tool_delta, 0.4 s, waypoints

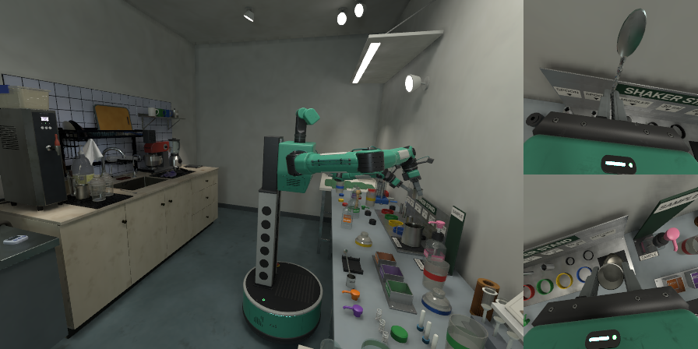R 817 296 1147, 39 91 -17, -40 0 -91, 41. L 1009 380 1526, 83 51 -23, -27 1 -96, 4. Base. Camera 605, 1 20 98, 100 -4 0

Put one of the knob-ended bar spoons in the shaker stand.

R500500499500500500494 L500500500500500500496 B500587499
